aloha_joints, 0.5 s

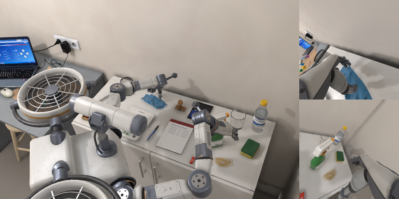R joints 99 15 -81 84 -117 88 -113, 531 9 232, 0 0 -100, 100 0 0, 96, tips 15 -12 123, 21 106 124, 4 106 125, -13 107 122, -28 104 102. L joints 59 71 -66 66 47 -87 100, 398 587 41, 0 -1 -100, 23 -97 0, 65, tips 15 -9 125, 24 -88 126, 6 -89 125, -10 -40 65, -22 -39 58. Torso joints 484. Camera 95 -703 1303, 14 70 -70, 95 -29 -10
[1.034, 1.237, -1.147, 1.152, 0.815, -1.527, 1.752, 0.67, 0.015, -0.009, 0.125, 0.024, -0.088, 0.126, 0.006, -0.089, 0.125, -0.010, -0.040, 0.065, -0.022, -0.039, 0.058, 1.728, 0.270, -1.411, 1.466, -2.040, 1.540, -1.977, 1.00, 0.015, -0.012, 0.123, 0.021, 0.106, 0.124, 0.004, 0.106, 0.125, -0.013, 0.107, 0.122, -0.028, 0.104, 0.102, 0.484]

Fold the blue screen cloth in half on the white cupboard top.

[1.016, 1.226, -1.150, 1.136, 0.814, -1.507, 1.764, 0.77, 0.015, -0.002, 0.125, 0.024, -0.091, 0.126, 0.006, -0.091, 0.126, -0.010, -0.040, 0.066, -0.021, -0.039, 0.060, 1.727, 0.269, -1.411, 1.466, -2.040, 1.540, -1.977, 1.00, 0.015, -0.012, 0.123, 0.021, 0.106, 0.124, 0.004, 0.106, 0.125, -0.013, 0.107, 0.122, -0.028, 0.104, 0.102, 0.484]
